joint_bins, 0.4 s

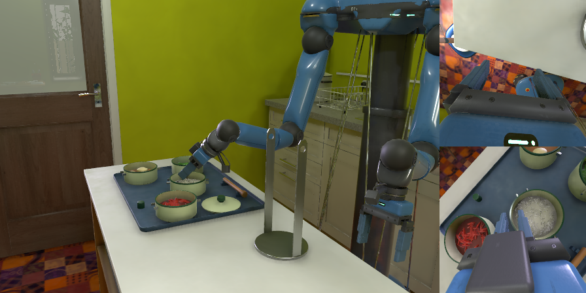R joints 8 15 92 -36 -82 54, 586 -418 95, 29 -63 -72, -91 -42 0, 24. L joints 4 18 94 1 -102 158, 570 246 61, 16 -1 -99, -32 -95 -4, 94. Torso joints 670. Base. Camera 1426 502 533, -72 -65 -27, -67 74 0

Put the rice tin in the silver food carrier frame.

126 135 117 125 125 138 64 128 128 127 128 128 128 255 128 128 128 128
